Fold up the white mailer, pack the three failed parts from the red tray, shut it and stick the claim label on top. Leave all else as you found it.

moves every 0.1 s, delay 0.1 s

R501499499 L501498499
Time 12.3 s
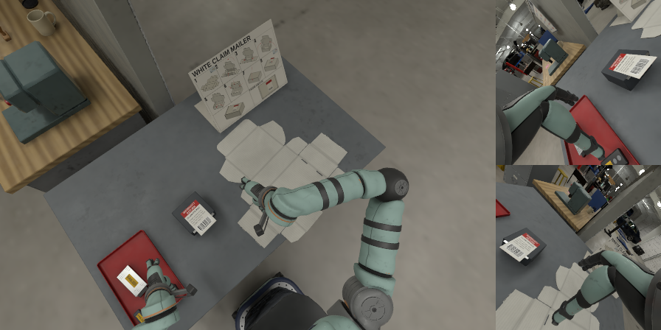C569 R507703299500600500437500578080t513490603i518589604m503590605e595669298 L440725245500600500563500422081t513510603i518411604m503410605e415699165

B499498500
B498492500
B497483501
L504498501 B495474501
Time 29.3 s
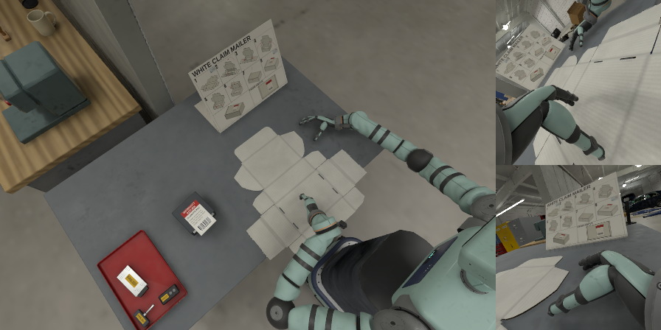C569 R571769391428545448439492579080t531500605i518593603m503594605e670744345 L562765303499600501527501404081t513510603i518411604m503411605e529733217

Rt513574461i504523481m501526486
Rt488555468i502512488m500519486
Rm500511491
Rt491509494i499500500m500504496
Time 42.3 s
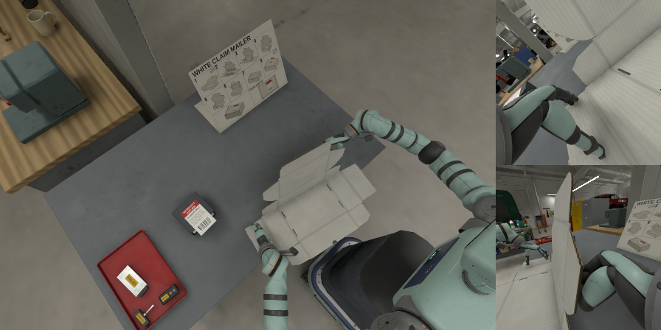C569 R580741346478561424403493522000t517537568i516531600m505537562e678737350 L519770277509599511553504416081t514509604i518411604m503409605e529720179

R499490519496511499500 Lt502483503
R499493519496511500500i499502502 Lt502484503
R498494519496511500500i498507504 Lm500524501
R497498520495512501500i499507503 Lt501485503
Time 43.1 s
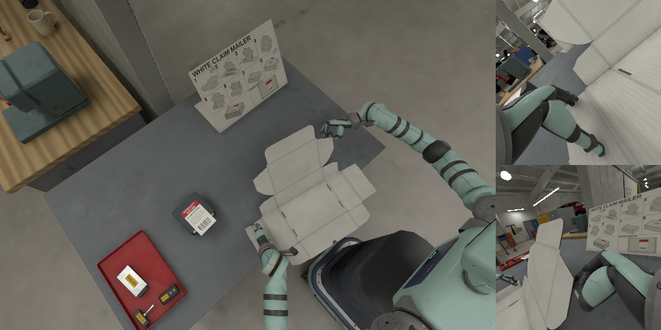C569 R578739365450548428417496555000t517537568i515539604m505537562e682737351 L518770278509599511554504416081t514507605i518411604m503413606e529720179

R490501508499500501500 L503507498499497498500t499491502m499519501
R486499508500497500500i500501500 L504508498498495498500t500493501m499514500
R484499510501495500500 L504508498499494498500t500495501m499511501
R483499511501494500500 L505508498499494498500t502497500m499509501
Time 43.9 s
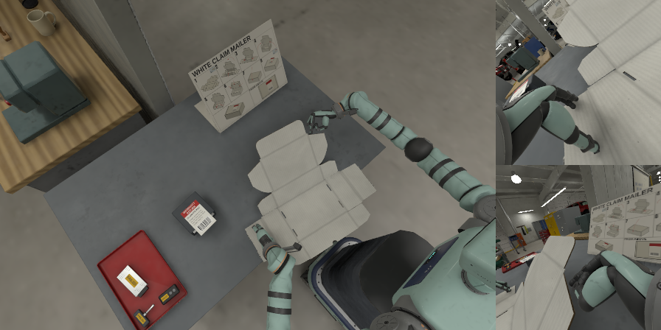C569 R565740374458546422411495545000t517537568i515539604m505537562e661729350 L520769278507599512565504424075t509502605i518411604m503419606e529722180

R492499504500498500500 L505508499t508504499m500501501
L505508499499498498500t508504499m500500501
Ri500501501 Lt506504499m500499501
Ri500501500 Lt505504499m500499501
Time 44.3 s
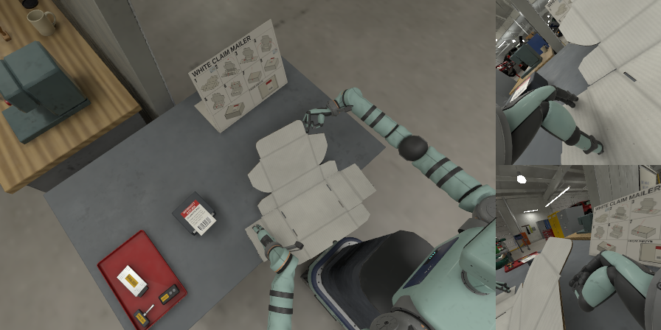C569 R563740376460546421410495543000t517537568i515538604m505537562e651722348 L521770278507599512568504427081t515506604i518411604m503415606e529723180

Ri499501500 L502507500499500498500t502503499m500499501
Ri499502501 Lt500502499m500498501
R500499499 Lt500501499m500497501
Ri500500501 Lt499501499
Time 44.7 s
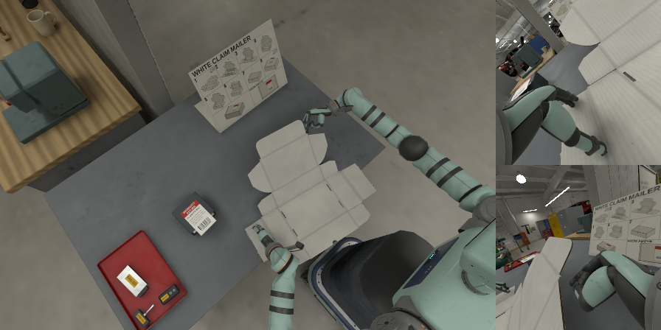C569 R563740376460546421410495543000t517537568i514540605m505537562e651722348 L521770278506599513568505427081t517509603i518411604m503415605e530724180

Lt499500499m501496501
Lt497499500m501495501
Lt497500501m501494501
Lt496501501
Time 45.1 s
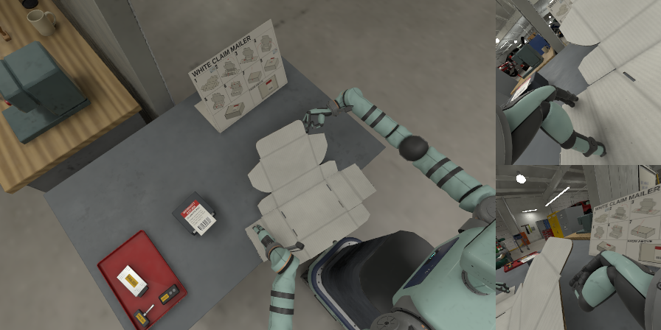C569 R563739376460546421410495543000t517537568i515539604m505537562e651722348 L521770277506599513569505427081t515509602i518411604m503414606e530724180

Lt494501500m501493500
Lt497502500m501492500
R501498500501500499500 L501506501t500502500
R512487503505503498500 L501500501t500502500m502492500
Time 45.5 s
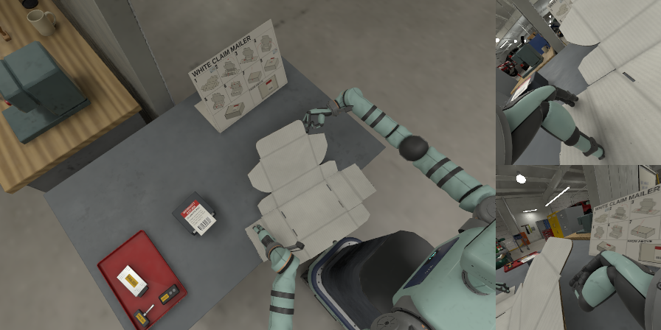C569 R563739376460546421410495543000t517537568i515539604m505537562e651722348 L521770278506599513569505428081t513510603i518411604m503413606e530724180

R525476505509507497500 L501493500
R530476495512509496500 L499490501497504497500m501496499
R530483478513509496500 L496491501494509496500m499502499
R525496463513509496500 L494493501493512495500t500499500m499505500
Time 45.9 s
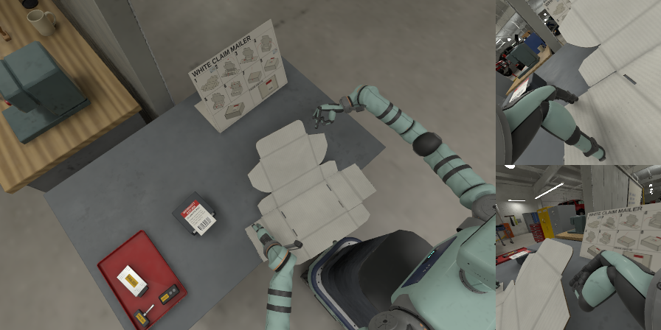C569 R572732375455560434415493552000t517537568i515539604m505537562e669726354 L520768278510599509565500424081t513511603i518411604m505405605e529721181

R517509455513508496500 L493494501494512494500
R511518453512508496500e528510497 L495499501496508496500
R508524454512508496500e517514494 L498505501498503499500
R507529456512508496500e508520491 L500507500
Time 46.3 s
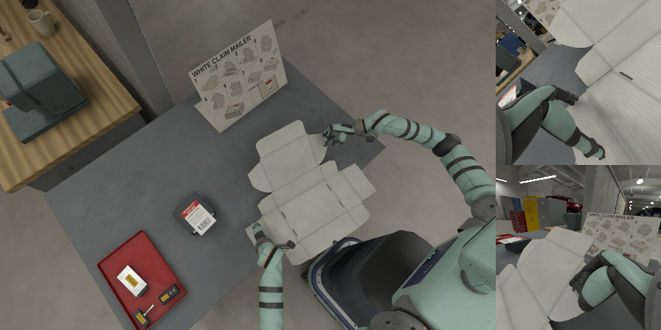C569 R579738357451575455422487561000t517537568i515539604m505537562e688730354 L518767278517598499554490416081t513510603i518411604m504410605e527718184

R506532459511508496500e500526487 L501504499500500500500
R505534462512509496500 L502503499
R503537465512510496500 L501503499
R503539470513511495500 Lm500501500
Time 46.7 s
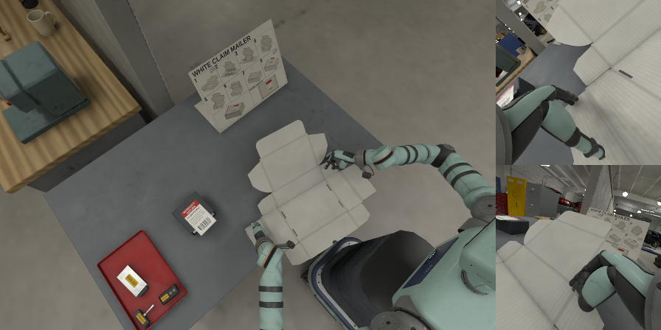C569 R581753340451584476430479568000t517537568i515539604m505537562e690741349 L518768278517599500554491416081t513510603i518411604m503409605e527719185

R503540474513511495500
R500530485509508497500
R496515500 Lm499502501
R495506508501500499500
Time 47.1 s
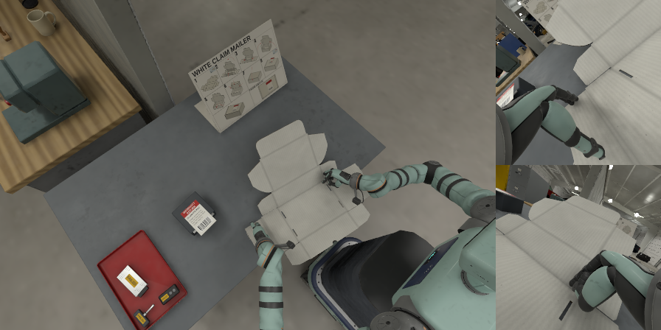C569 R581768332453588495439471574000t517537568i515539604m505537562e686756337 L518768278517599500553491416081t513510603i518411604m504409604e527719185

R495501510500498499500
R493499512500496500500
R491498514500495500500e498485513
R490499515500494500500 Lm499502502
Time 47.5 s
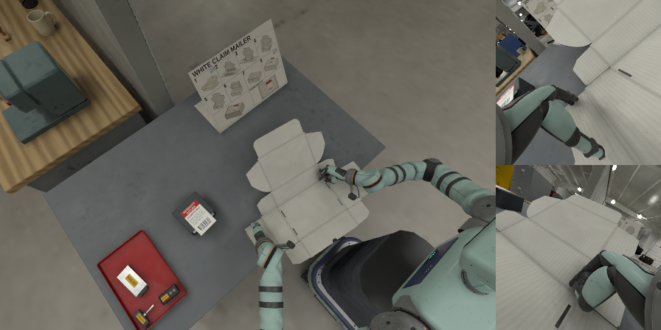C569 R578769337454589494435472571000t517537568i515538604m505537562e685754339 L518768278516599500553491416081t513510603i518411604m504410605e527719185

R489499515500493500500
R490499514500494500500
R490499513500495501500 Lm500503501
R492499510500496501500i499503501 Lm500504501
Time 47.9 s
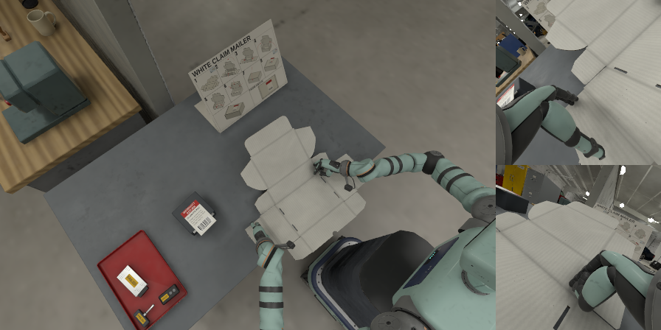C569 R573769343455589490429472564000t517537568i515538604m505537562e683747344 L518768279516599500553491416081t513510603i518411604m503409605e527719185

R494499507500497500500
R499496502500498500500i499504501
R503491497
R504491496i500501500 Lm499504501
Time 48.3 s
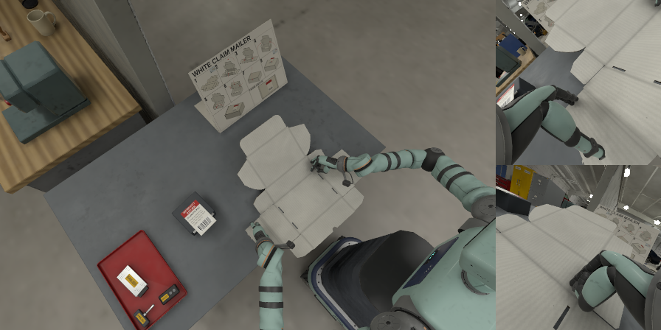C569 R572768345455589488426472561000t517537568i514540605m505537562e682744346 L518768279516599500553491416081t513510603i518411604m504410605e527719184

R502495497
hold
Ri500501501
Lm500505501
hold
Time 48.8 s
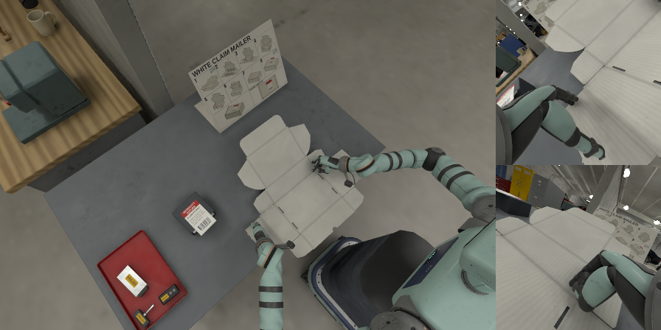C569 R572766344455589488427471562000t517537568i515539604m505537562e682744347 L518768279516599500553491416081t513510603i518411604m503410605e527719184

hold
hold
hold
hold
Lm499506501
Lm499506502
hold
hold
hold
hold
hold
hold
hold
Lm500506501
hold
Lm500507501
Lm499507501
hold
hold
hold
hold
hold
hold
hold
hold
hold
Lm500507502
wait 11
Lm499508501
hold
hold
hold
Lm499507502
hold
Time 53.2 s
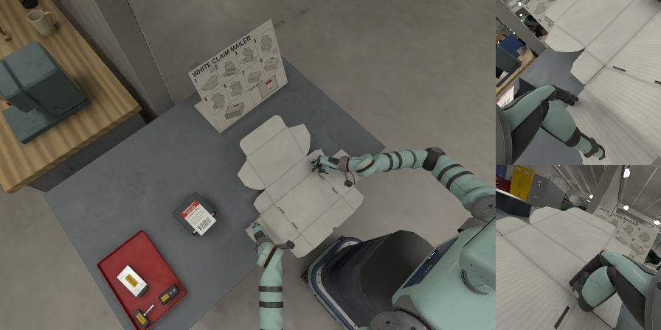C569 R572766344455589488427471561000t517537568i515540604m505537562e682744347 L518768279516599500553491416081t513510603i518411604m503411605e527719184

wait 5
R505489510494499497500 L501497498
R510479520487499494500 L501494498499500499500
R513475524485499493500 L501498498505501503500m500503500
R516476524484498494500 L501504498510502506500m501495499
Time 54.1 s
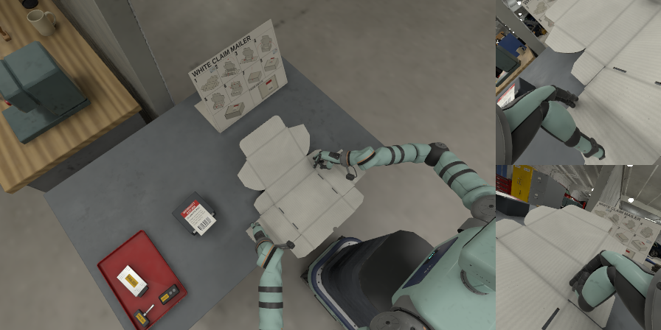C569 R574762348459589479425481563000t517537568i515540604m505537562e684737351 L518767278517599500553491416081t513510603i518411604m503416607e527718184

R518479525484498497500 L501507498508501505500
R518482527484498499500 L501509498m501495499
R519488528484497501500 L501509499
R518494528484497504500 L501512500m500498500
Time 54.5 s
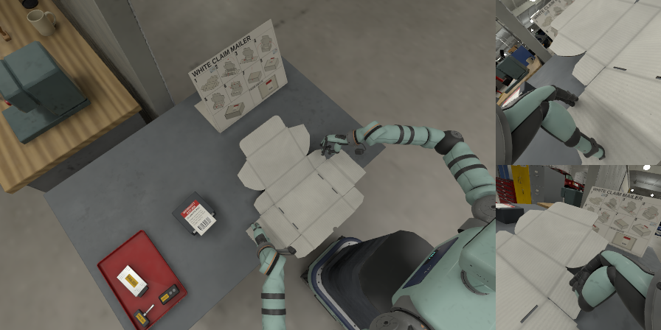C569 R581753359465583457422500563000t517537568i515540604m505537562e689725356 L518770278510599510552503415081t513510603i518411604m504412605e529721180

R514501527485497508500 L500514500
R508507524487498511500 L500516499
R500510520489500512500 L500517499m500497501
R492512517491502513500
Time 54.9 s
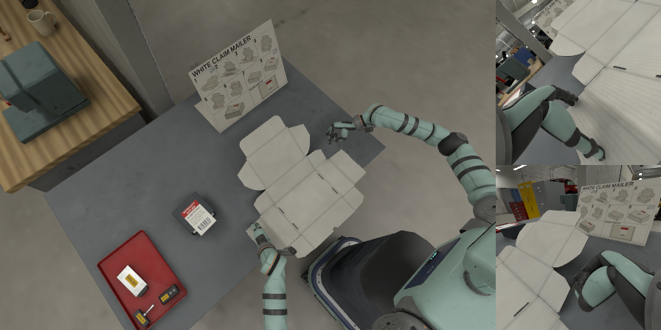C569 R588753370459567438419505559000t517537568i515540604m505537562e691729354 L518770278509599510552504415081t513511603i518411604m504412604e529722180

R483512515492504514500 Lm500496501
R475511513491505513500 Lm500496502
R465509511491506512500 Lt500498500m499495502
R457505510491508510500
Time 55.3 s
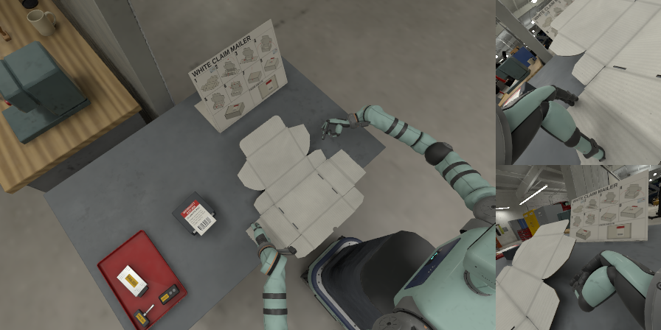C569 R582757377444547432422497562000t517537568i515540604m505537562e682739349 L518770278508599510552504415081t513512603i518411604m504412604e529722180

R453501509491509508500 Lt500497500m500494502
R454497507492507505500
R470490503498501501500 L500517499t501496501m500494501
R489482499504494498500 Lt501494502m500493501
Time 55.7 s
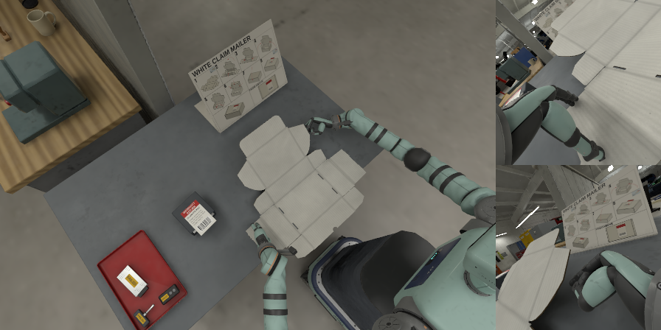C569 R563758381432529433429497570000t517537568i515540604m505537562e661739344 L518770278508599511552505415081t513511602i518411604m504412605e529722180

R499475497507490496500 Lt501493502m499493501
R502470495508488496500 Lt501492502
R505468491508485495500 Lt501493502m499492500
R507469487508485494500
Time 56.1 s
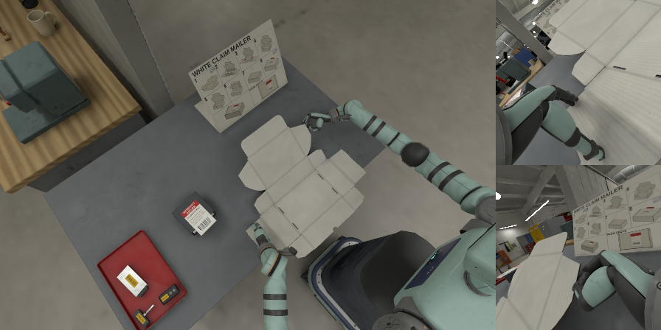C569 R562748379443538427420494560000t517537568i515540604m505537562e657731347 L518770278508599511552505415081t512511602i518411604m503411606e529722180

R506475486506487495500 Lt501495501
R505482486504489496500
R504486486503491496500 Lt501496500
R504487485503491495500 Lm500492499
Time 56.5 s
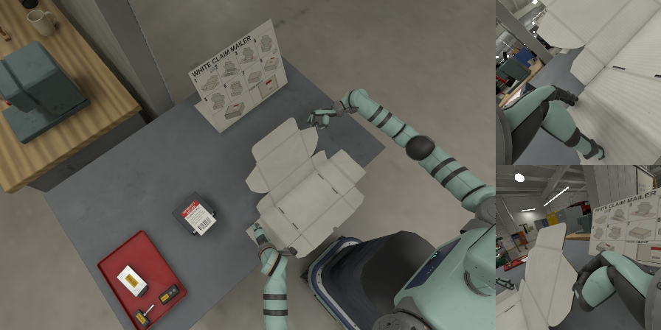C569 R567737373461549422410495543000t517537568i515540604m505537562e659725351 L518770278508599511552505415081t512510603i518411604m503411606e529722180

R504485478504488494500e504488506
R503483470505486493500i499500500
R501486463506487494500
R497489458506489495500 Lt502496501
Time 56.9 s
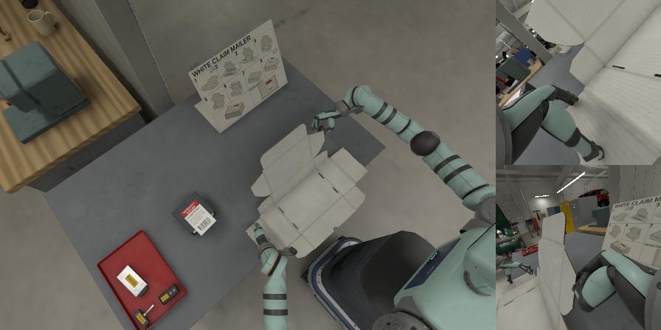C569 R571730363478556420404500527000t517536568i514541605m505537562e661720353 L518770278508599510552504415081t512510602i518411604m503410605e529722180

R499492460505491496500
R501496464504493497500t500501500 Lm499495500
R503499467504494498500 Lm499495501
R503501469504495499500 Lm499496501
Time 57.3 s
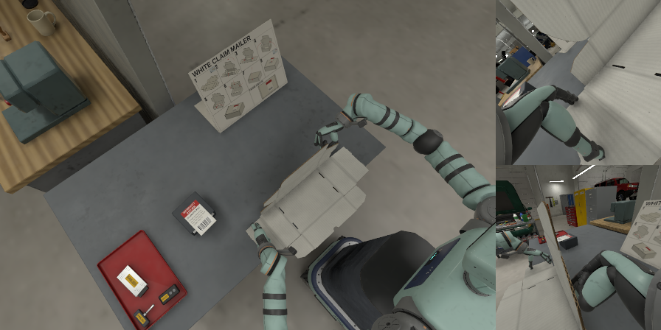C569 R572727346492564424401504514000t517537568i514540605m505537562e664720354 L518770278509599510552504415081t513511602i518411604m504409605e529722180

R504505472504496500500
R505509475504496500500
R505511477504497500500 Lm499497501
R503511481503497500500t500499500
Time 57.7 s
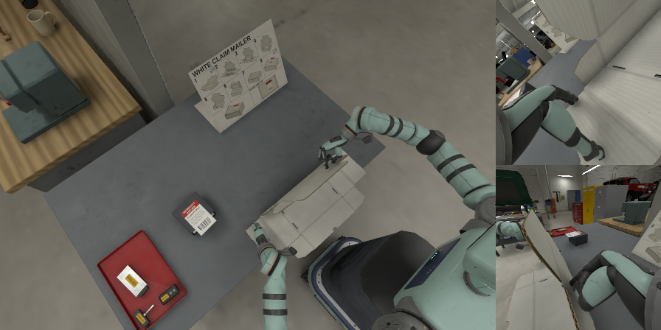C569 R575729333497570428400504507000t517538568i514540605m505537562e667723354 L518770278509599510552504415081t513511602i518411604m504409605e529722180

R501506489 Lm498497501
Lm498498501
R498501501500500500500i500501500
R497501501
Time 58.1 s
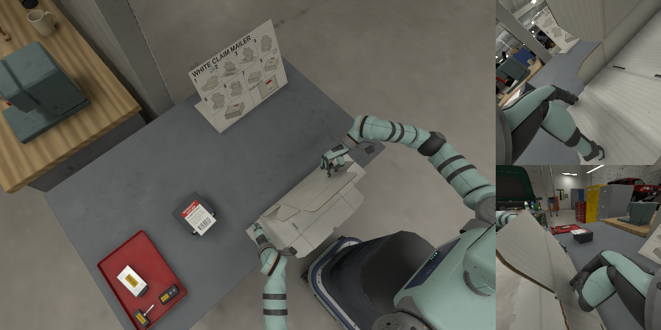C569 R577732327499572430400503505000t517537568i514540604m505537562e669725354 L518770278509599510552504415081t513511602i518411604m504409605e529722180

Ri500499500 Lm499499501
Ri500500501
hold
R497501501
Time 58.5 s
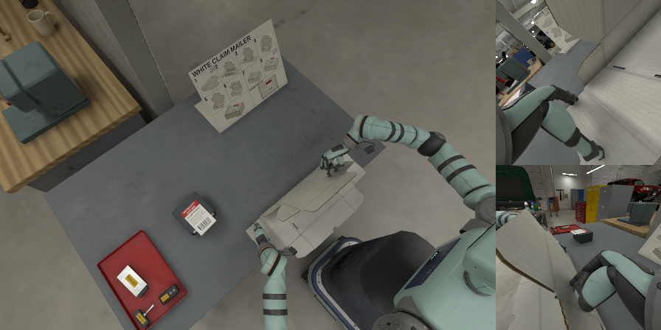C569 R577732328499572431400503505000t517537568i515540604m505537562e669725354 L518770278509599510552504415081t513511602i518411604m504409605e529722180

R495502502 Lm498500501
Ri500502501
Lt502495501
Ri499502501 Lm498501501
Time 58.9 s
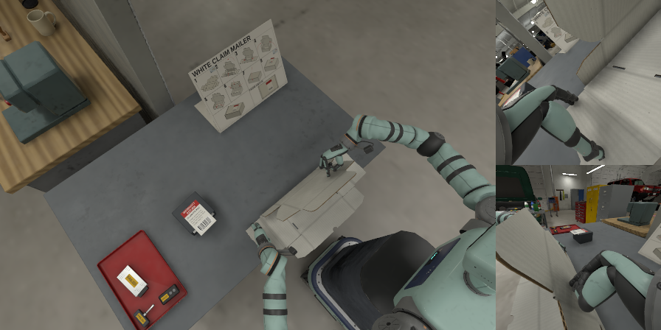C569 R576733328499572430400503505000t517537568i515539604m505537562e669725354 L518770278509599510552504415081t513511602i518411604m503409605e529722180

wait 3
Lm499502502
hold
hold
Ri499502501 Lm499503502
Lt502495501m498503503
hold
hold
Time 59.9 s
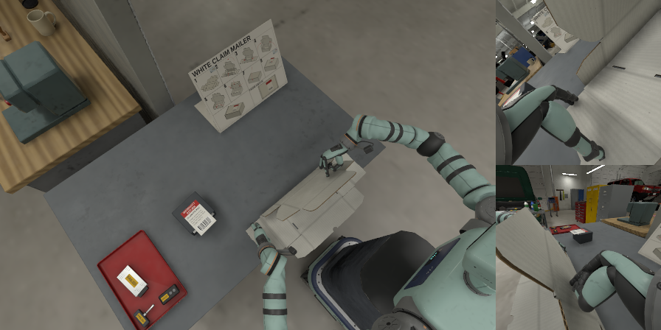C569 R576733328499572431400503505000t517537568i514541605m505537562e669725354 L518770278509599510552504415081t513511602i518411604m504409605e529722180

R497511497502499500500i499500500 Lm499504502
R497521495503499501500i500499500
R497523495503499502500
R496523495504499501500
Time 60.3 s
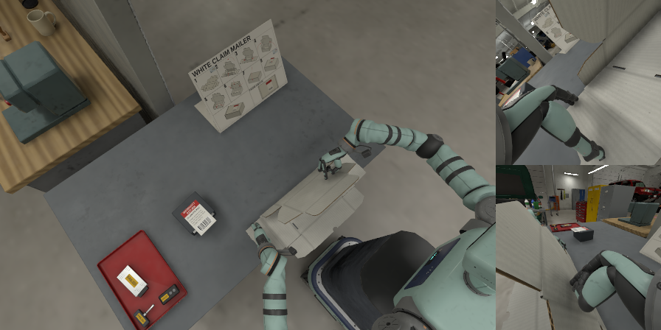C569 R576739327498574433400501504000t517537568i514541605m505537562e669727353 L518770278508599510552505415081t513511602i518411604m504409605e529722180

R495523498504500501500
R494523502504501502500 Lm498504502
R494523504505502503500 Lm498505502
R493523504505502503500
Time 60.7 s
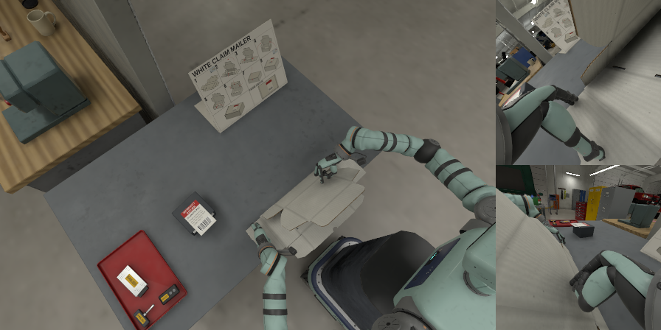C569 R574749326496578438400498505000t517537568i514540605m505537562e669733351 L518770278509599510552504415081t513511602i518411604m504409605e529722180

R492522506505501502500
R492521507505501502500
R493519505503501502500
R496517502502500501500
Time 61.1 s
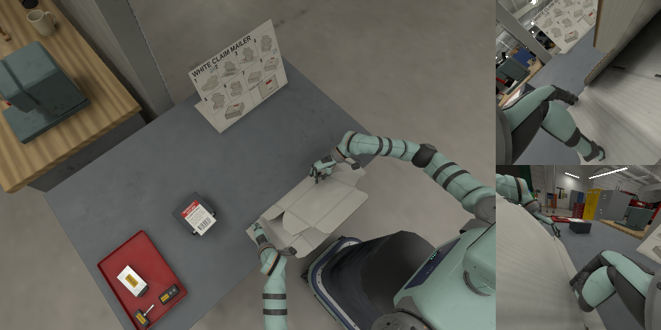C569 R572758329491582443400494506000t517537568i514540605m505537562e669738348 L518770278509599510552504414081t513511602i518411604m503409605e529722180

R498514499502500501500 Lm498506502
R500513496503500501500
R501512496
Lm499506503
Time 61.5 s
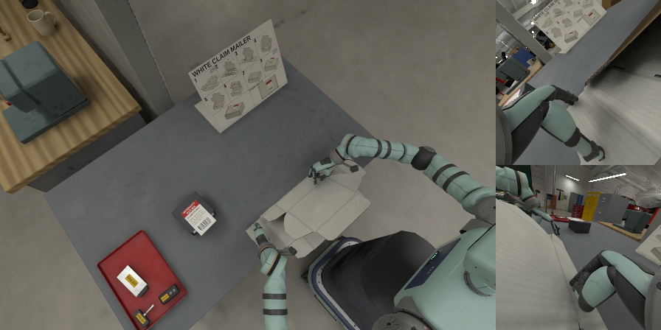C569 R571761329488583446401490506000t517537568i515540604m505537562e670741347 L518770278509599510552504414081t513511602i518411604m503409605e529722180

Lm499507503
hold
hold
hold
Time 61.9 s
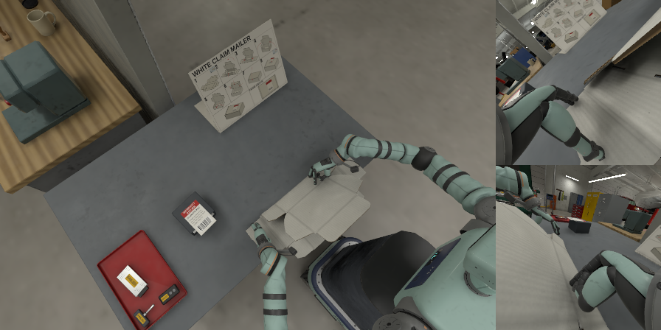C569 R571761329488583446401490506000t517537568i515540604m505537562e670741347 L518770278508599510552505415081t513511602i518411604m503409605e529722180

Ri499502501
Lm499508502
hold
hold
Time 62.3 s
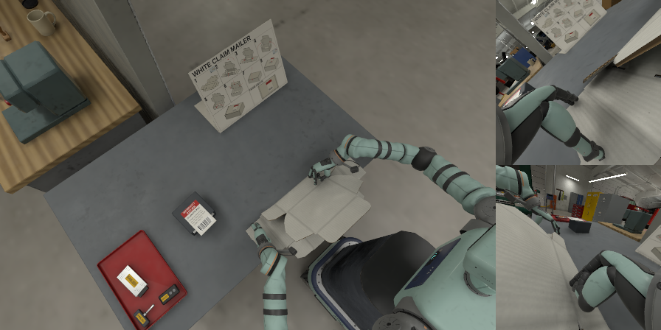C569 R571762329488583446401490506000t517537568i515539604m505537562e670741347 L518770278508599510552505415081t513511602i518411604m503409605e529722180

Ri499503501
Lm499509503
hold
Ri499504501
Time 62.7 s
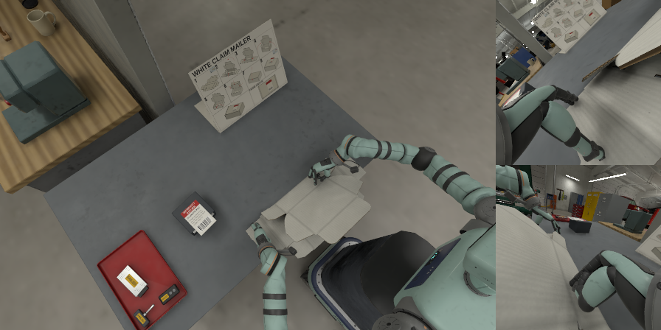C569 R572762329489583446401490506000t517537568i515539604m505537562e670741347 L518770278509599510552504414081t513511602i518411604m504409605e529722180

hold
hold
Lm499510502
hold
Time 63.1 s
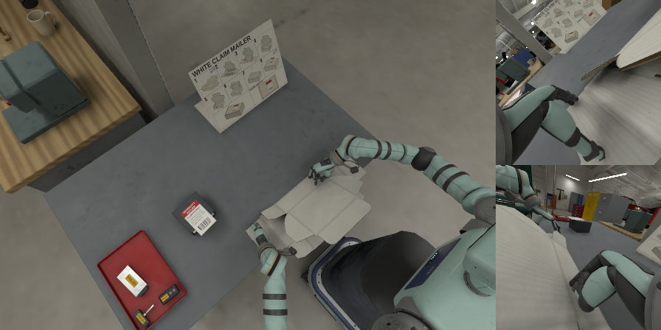C569 R572762329489583446401490506000t517537568i515539604m505537562e670741346 L518770278508599510552505415081t513511602i518411604m504409605e529722180

Ri499505502
hold
hold
Ri499505502
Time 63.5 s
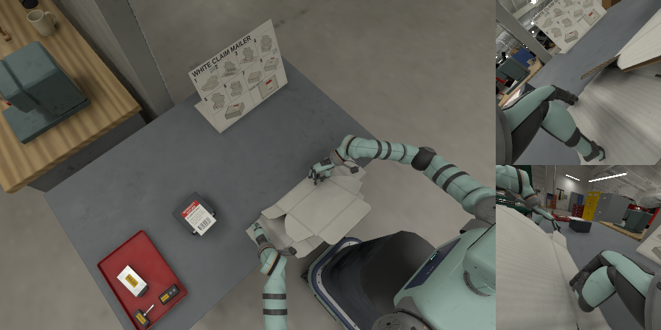C569 R572762329489583446401490506000t517537568i515539604m505537562e670741346 L518770278509599510552504414081t513511602i518411604m504409605e529722180

Lm498511503
hold
Ri499505501
Lm499511503
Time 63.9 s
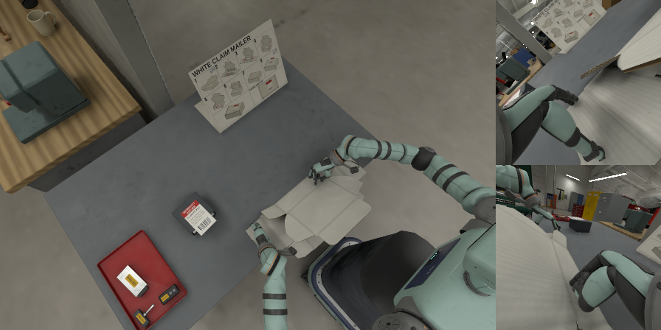C569 R572762329489583446401491506000t517537568i515540605m505537562e670741346 L518770278508599510552505414081t513511602i518411604m503410605e529722180

hold
hold
hold
hold
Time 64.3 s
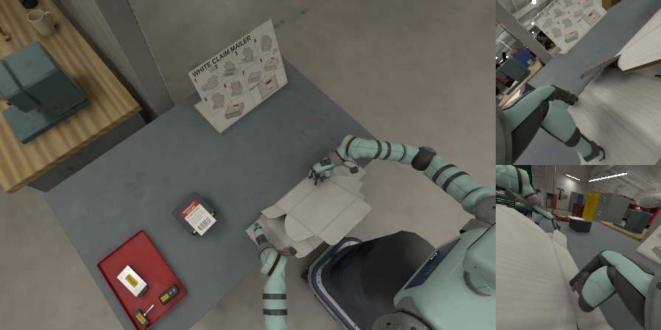C569 R572763329489583446401491506000t517537568i515539604m505537562e670741346 L518770278508599511552505414081t513511602i518411604m503410605e529722180

hold
Lm499512502
hold
Ri498506502
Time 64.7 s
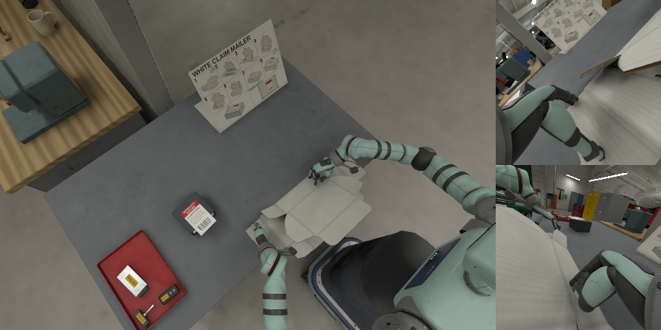C569 R572763329489583446401491506000t517537568i515539604m505537562e670741346 L518770278508599510552505414081t513512602i518411604m503410605e529722180

Lm499512503
Ri498508502
Ri498507502
hold
